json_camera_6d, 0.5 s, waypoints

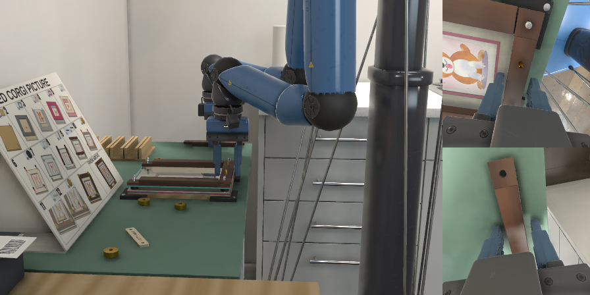R -22 -19 1823, 0 97 22, 7 -22 97, 42. L 15 52 1400, 0 97 23, 100 2 -7, 36. Base. Camera 418, 0 -97 -23
{"right": {"position": [-0.022, -0.019, 1.823], "rotation": [-0.997, -0.017, 0.070, 0.072, -0.224, 0.972], "gripper": 0.042}, "left": {"position": [0.015, 0.052, 1.400], "rotation": [0.073, -0.229, 0.971, 0.997, 0.017, -0.071], "gripper": 0.036}, "base": [0.000, 0.000, 0.000]}

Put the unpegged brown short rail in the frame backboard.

{"right": {"position": [-0.022, -0.020, 1.823], "rotation": [-0.997, -0.016, 0.070, 0.072, -0.223, 0.972], "gripper": 0.016}, "left": {"position": [0.015, 0.050, 1.400], "rotation": [0.071, -0.229, 0.971, 0.997, 0.016, -0.069], "gripper": 0.036}, "base": [0.000, 0.000, 0.000]}
